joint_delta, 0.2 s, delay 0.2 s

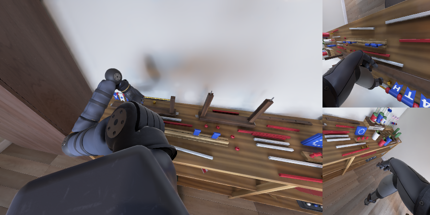R joints 72 48 -49 121 -121 103 -124, 511 -201 1177, 0 0 -100, 100 0 0, 96, tips 15 -12 123, 21 106 124, 4 106 125, -13 107 122, -28 104 102. L joints -51 22 89 121 85 -100 -117, 109 589 1028, 30 56 -78, -38 81 44, 20, tips 15 -23 125, 15 -71 126, 7 -44 74, -10 -41 66, -22 -39 59. Torso joints 774. Base. Head 70 46. Camera 77 76 1487, 24 65 -72, 94 -34 0

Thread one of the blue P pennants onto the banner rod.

R500499499499499500500500 L480544410476588448329499t500500500i500500500m500500499r500500500l501500499 B500500500 E499500
